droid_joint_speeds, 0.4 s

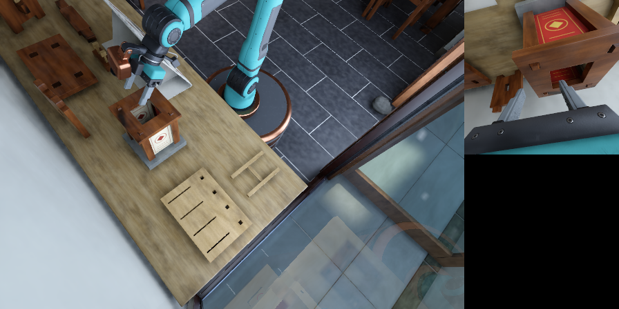R joints -27 -13 108 -4 48 6, 595 264 238, 54 23 -81, -39 92 0, 68. Camera 561 812 919, -25 -35 -90, -93 34 12

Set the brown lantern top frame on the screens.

[-0.03, -0.19, -0.04, -0.01, 0.23, 0.01, 0.38]
